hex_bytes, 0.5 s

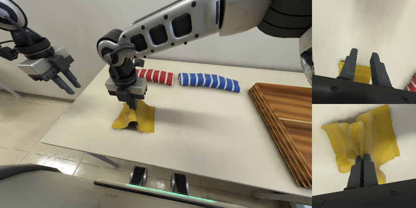R -86 312 238, 1 100 0, 98 -1 -18, 2. L -299 258 280, 9 100 -2, 18 0 98, 25. Base. Head 9 51. Camera 400, 0 78 62, 100 0 0

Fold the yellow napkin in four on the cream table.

80080F6CF800800800FFF800800800800800800C67800800800800800
